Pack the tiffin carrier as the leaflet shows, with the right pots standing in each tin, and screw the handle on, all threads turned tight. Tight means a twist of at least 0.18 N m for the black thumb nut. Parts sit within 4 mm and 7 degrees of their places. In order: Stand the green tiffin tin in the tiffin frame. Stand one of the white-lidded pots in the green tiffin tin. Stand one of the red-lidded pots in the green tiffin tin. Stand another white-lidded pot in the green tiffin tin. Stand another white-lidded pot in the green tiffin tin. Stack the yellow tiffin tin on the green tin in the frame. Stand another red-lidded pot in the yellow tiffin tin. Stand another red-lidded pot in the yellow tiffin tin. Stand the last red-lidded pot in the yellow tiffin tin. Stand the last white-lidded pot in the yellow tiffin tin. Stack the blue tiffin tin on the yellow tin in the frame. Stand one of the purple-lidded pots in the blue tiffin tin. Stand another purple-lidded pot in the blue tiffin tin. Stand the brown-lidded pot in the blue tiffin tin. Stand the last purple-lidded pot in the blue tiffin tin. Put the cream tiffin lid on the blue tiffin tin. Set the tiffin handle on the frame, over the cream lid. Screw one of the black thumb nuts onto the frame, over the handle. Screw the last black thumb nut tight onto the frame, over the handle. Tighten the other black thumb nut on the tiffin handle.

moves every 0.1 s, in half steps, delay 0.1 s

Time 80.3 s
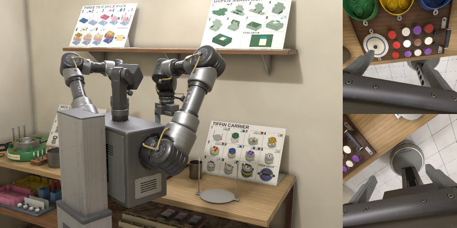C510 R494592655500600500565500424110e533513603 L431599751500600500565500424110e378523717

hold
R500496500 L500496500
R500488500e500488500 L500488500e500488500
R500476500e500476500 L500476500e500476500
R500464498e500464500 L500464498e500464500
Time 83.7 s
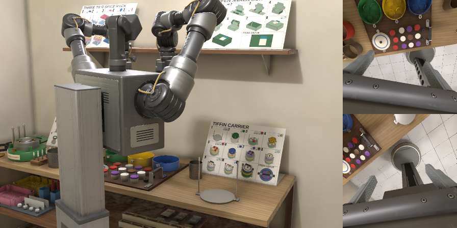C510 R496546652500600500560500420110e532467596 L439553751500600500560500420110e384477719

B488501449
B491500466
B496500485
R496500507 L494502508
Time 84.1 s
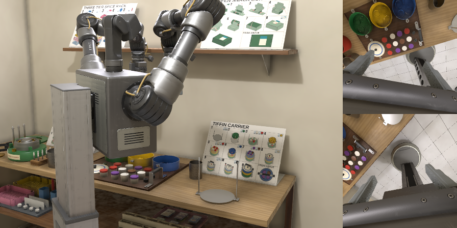C510 R500546639500600500549500413110e527467580 L457553745500600500549500413110e399477723

hold
hold
hold
hold
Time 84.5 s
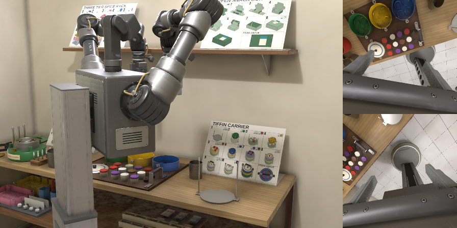C510 R500546640500600500548500412110e527467580 L458553746500600500548500412110e399477724

hold
hold
hold
hold
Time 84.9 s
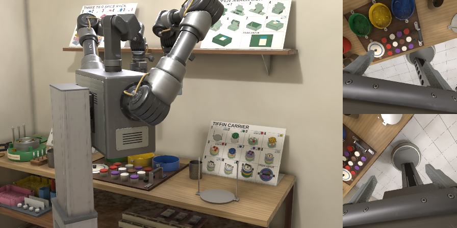C510 R500546639500600500548500412110e527467580 L458553746500600500548500412110e399477723

hold
L500498498
L497498503
L490500511501498498500
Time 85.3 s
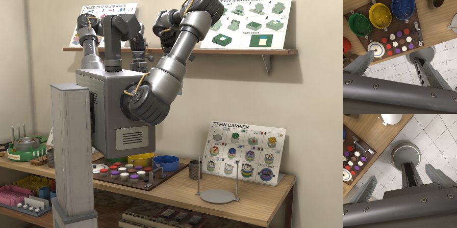C510 R500546639500600500548500412110e527467580 L458553746500600500548500412110e399477724

L482500521501494494500
L472502530502492491500e467512500
L464504538502490491500e460514497
L457506542502490491500e454520499
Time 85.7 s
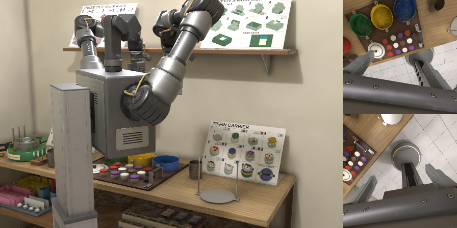C510 R500546639500600500548500412110e527467580 L455553749503600500550499413110e394479724

L449510545501488489500e449528500
L443516551501488489500e443534502
L435526555501488487500e439542503
L431536554501488487500
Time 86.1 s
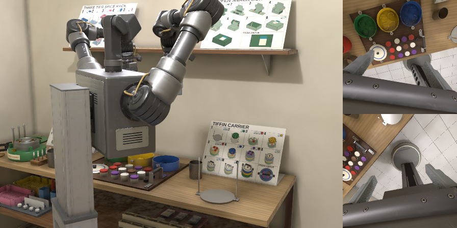C510 R500546639500600500548500412110e527467580 L444555759511599502557495418110e384485724

L429548553501488487500
L428558551500488490500
L431570546498490490500
L438582540498492492500e453578512
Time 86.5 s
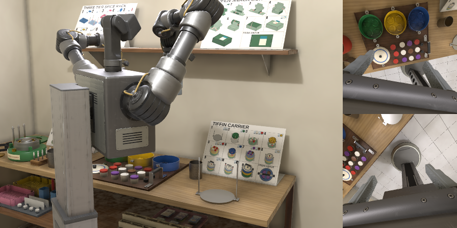C510 R500546639500600500548500412110e527467580 L430564770520598503563489423110e371496725

L447594534496494493500e461586516
L455602528495498495500e472588519
L465606523495502497500e485586522
L477610516496506501500e493582522
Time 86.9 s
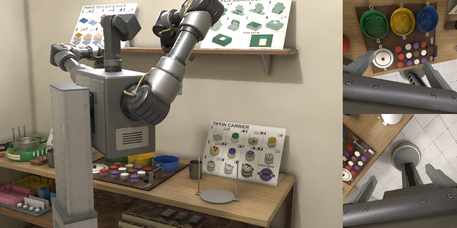C510 R500546639500600500548500412110e527467580 L419583777526597500565483426110e363513728

L488608511497508503500e504580526
L500604508497510503500e515574527
L508596508497514505500e524568529
L512588507500518508500e530562530
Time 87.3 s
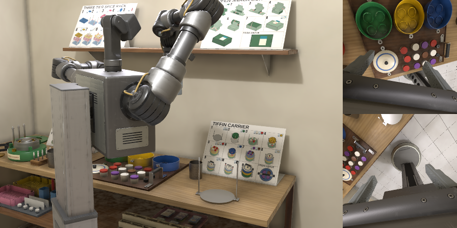C510 R500546639500600500548500412110e527467580 L416605780526597496561481423110e364530733

L516576508500520510500e534550531
L519566510502520510500e542538529
L517556512503520512500e542530527
L518542514505520511500e543522524
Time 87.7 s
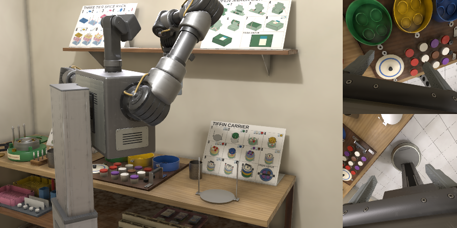C510 R500546639500600500548500412110e527467580 L419622782519598492551484416110e371540739

L515534517507520513500
L513522519507518511500
L511516520507516511500
L509510520507516511500e532502515
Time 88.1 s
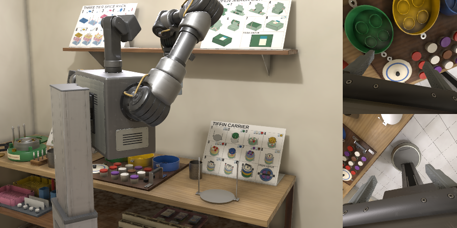C510 R500546639500600500548500412110e526467580 L422629786510599494540491409110e379544744

L507506521507514511500e528500512
Re502500501 L504502517506510509500e523492511
L504498516506508507500e516494508
L501494514505506505500e512492505
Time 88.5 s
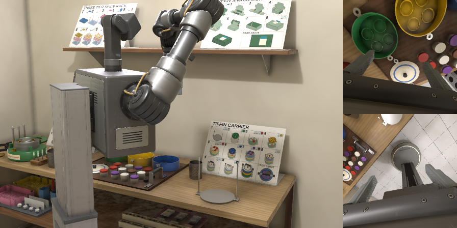C510 R500546639500600500548500412110e527467580 L423631790503600497531497405110e386545746

L500496508503504505500e509494504
hold
hold
hold
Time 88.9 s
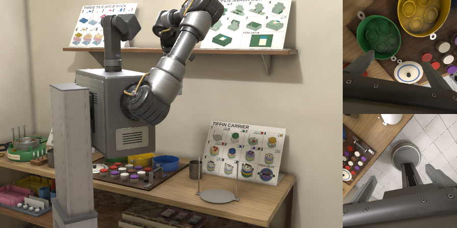C510 R500546639500600500548500412110e527467580 L424631792500600500528500404110e388543747

R521500478500508500500 L500510500500500500486
R545500456500516500500 L500520498500500500469
R569500436500522500500 L500526498
R580500425500526500500 L503526497500500500460
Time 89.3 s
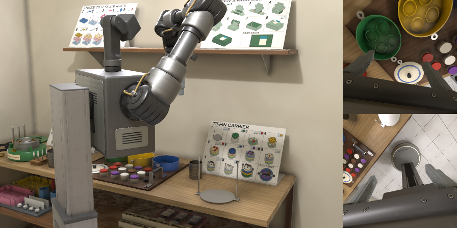C510 R503546636500600500543500410110e530467576 L423633792500600500528500404105e388544747

R585500419500528500500 L501528498500500500471
R583500420500530500500 L500530498500500498468
R581500420500530500500 L498532500
R583498420498530500500e520504404 L500532500502500500479
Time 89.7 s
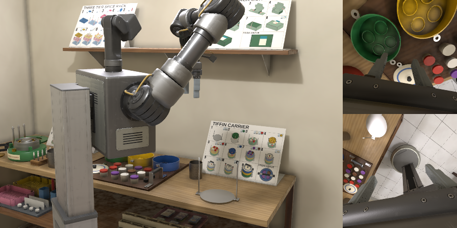C510 R520546620500600500525500403110e541470559 L424639791500600499528500404047e390545748

R585498419498528500500e506500408 L500530500
R583498420500528498500e492494411 L500528498500500500492
R582500422500528498500e494502419 L500528498
R582500424500528498500e490502426 L500530500
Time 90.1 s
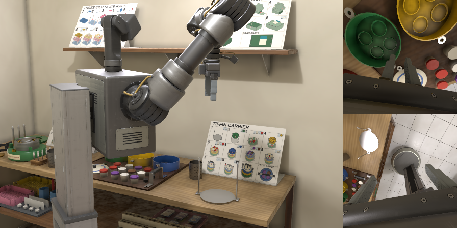C510 R538546603499600500504500400110e544471539 L424645792500600500528500404022e392546748

R575500430500526498500e487500437 L500530500
R569498436500524498500e489502449 L500526500
R552498450498518499500 L500518500
R536498464498512500500 L500510500
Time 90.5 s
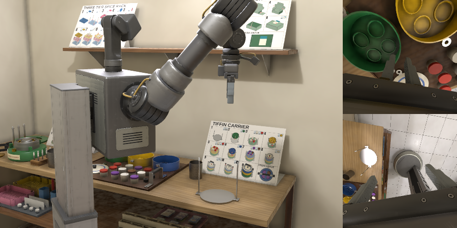C510 R553546589500600501486500401110e542471525 L424651791500600499528500404022e394548749

R520500483500506500500
hold
hold
hold
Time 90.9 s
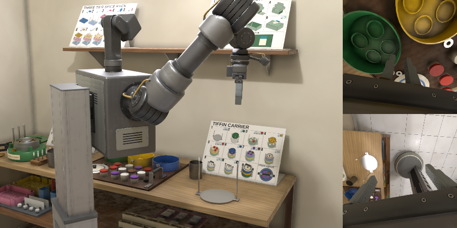C510 R558546584499600500480500402110e543473522 L424653791500600500528500404022e395549749

hold
L500508500
L500520500
L500536500
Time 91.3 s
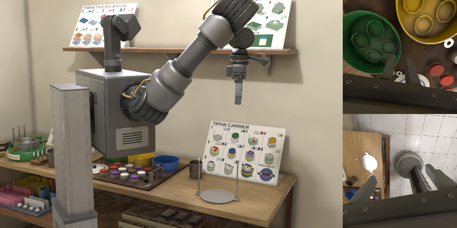C510 R558546584500600500480500402110e543473522 L424653792500600500528500404022e395549749

L500544500
L500540500
L500530500502500500500
hold
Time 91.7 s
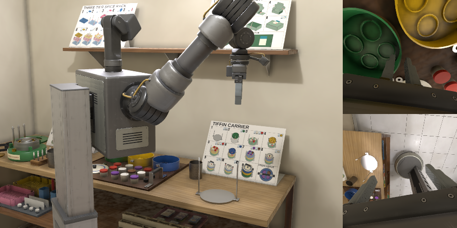C510 R558546584500600500480500402110e543473522 L424661791500600499528499404022e399552750

hold
L500498500
L500500500500500500478
hold
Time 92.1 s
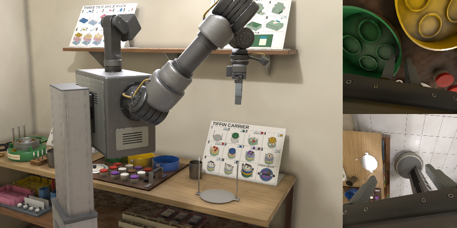C510 R558546584500600500480500402110e543473522 L424663792500600500528500404022e399553750

hold
hold
hold
hold
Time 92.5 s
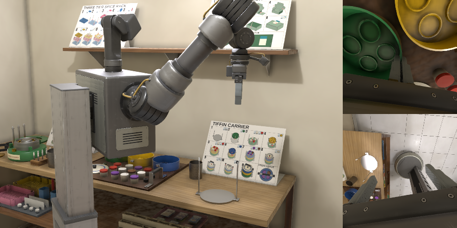C510 R558546584500600500480500402110e543473522 L424663792500600500528500404002e399553750

L500496500
L500482500
L500464500
L500432498
L505404495500502500500
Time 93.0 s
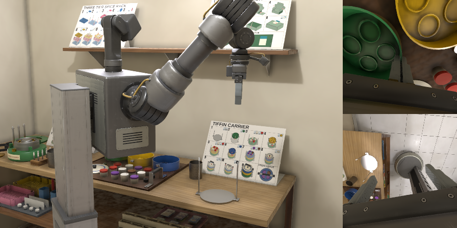C510 R558546584500600500480500402110e543473522 L424660792500600500528500404002e398552750

L518396479500510500500
L533408459500518500500
L555432437500524500500
L568458424500526500500
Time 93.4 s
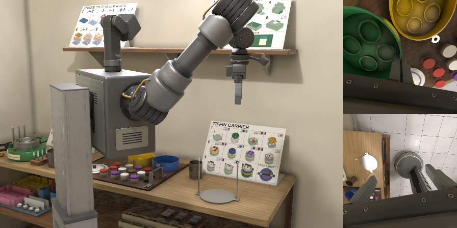C510 R558546584500600500480500402110e543473522 L427641788500600500522500403002e389546748

L574472416500528500500
Re500500502 L577476413500528500500e523488509
L575478411498528500500
L577476411498528500500
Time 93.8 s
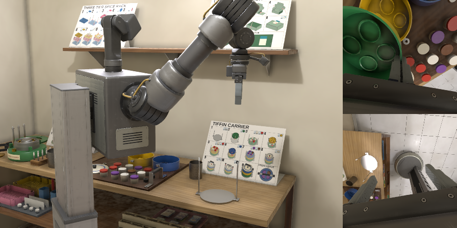C510 R558546584500600500480500402110e543473522 L441634772500600501504501400002e389544748

L574478410498528500500
L577478411500528500500
L575480411500528500500
L577478411500528500500e581480513
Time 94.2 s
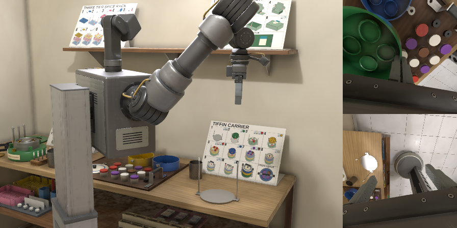C510 R558546584500600500480500402110e543473522 L454630756500600500487500401002e399542751

L575478411500528500500e589466511
L575476411500528500500e597464507
L577476411500528498500e603462499
L575478413500526498500e607462492
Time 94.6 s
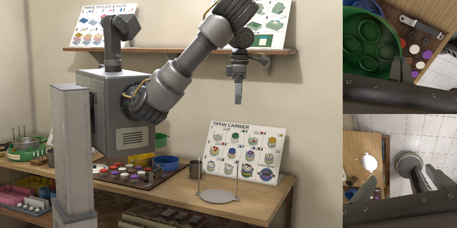C510 R558546584500600500480500402110e543472522 L471625736500600500465500406002e417536753

L574478416500526500500e612464485
L573476414500528500500e616468476
L573478412500528500500e612474470
L575478411500528500500e612474462
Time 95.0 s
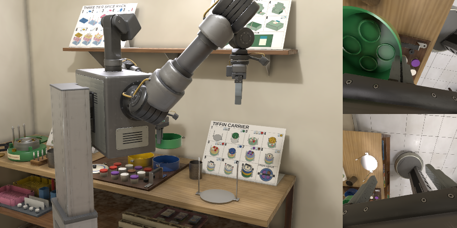C510 R558546584500600500480500402110e543473522 L487621718500600500448500415002e440529750

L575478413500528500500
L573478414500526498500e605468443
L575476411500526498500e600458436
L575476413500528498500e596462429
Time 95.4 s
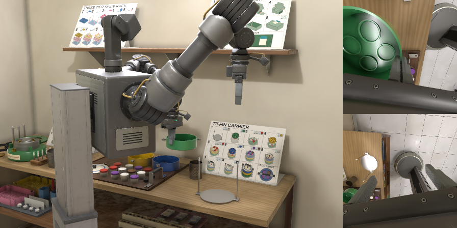C510 R558546584500600500480500402110e543473522 L502617701499600500432499426002e463524741

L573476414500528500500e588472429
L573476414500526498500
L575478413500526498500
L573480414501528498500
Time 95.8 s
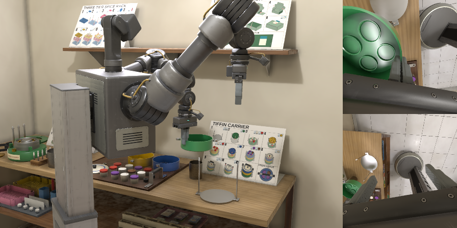C510 R558546584500600500480500402110e543473522 L517612683499600499419499441002e482518726

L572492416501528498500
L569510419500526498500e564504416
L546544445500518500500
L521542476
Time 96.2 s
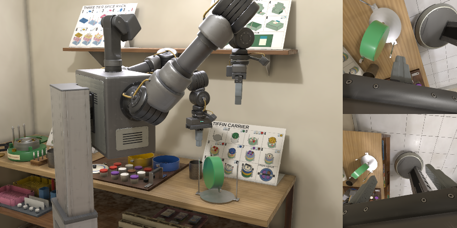C510 R558546584500600500480500402110e543473522 L532611666500600500410500457000e496517709

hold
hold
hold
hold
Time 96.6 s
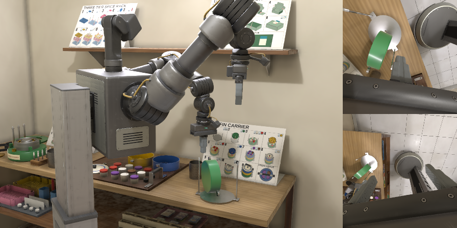C510 R558546584500600500480500402110e543473522 L535616663500600500408500461000e499521705

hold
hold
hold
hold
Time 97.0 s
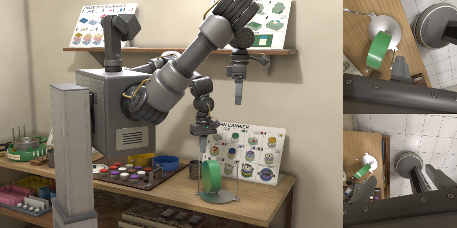C510 R558546584500600500480500402110e543473522 L535616662500600500408500461000e499521705

L508504515500504500512
L520510530500508500540
L536520555500516500540
L547526575500522500540
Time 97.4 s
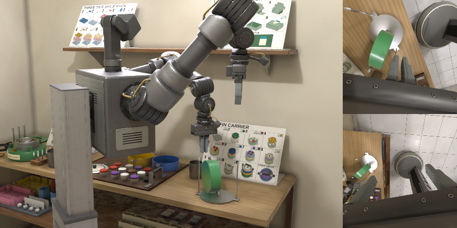C510 R558546584500600500480500402110e543473522 L536617665500600500407500463015e499521706

L546526577500522500534
L539522565500518500500
L521518536
L507514513
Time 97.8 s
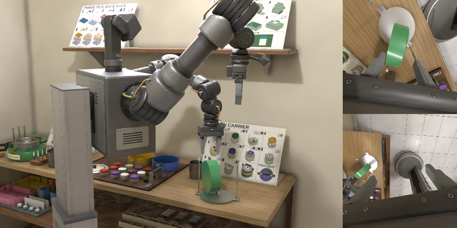C510 R558546584500600500480500402110e543473522 L545622680499600500403499477063e499525708

hold
hold
hold
hold
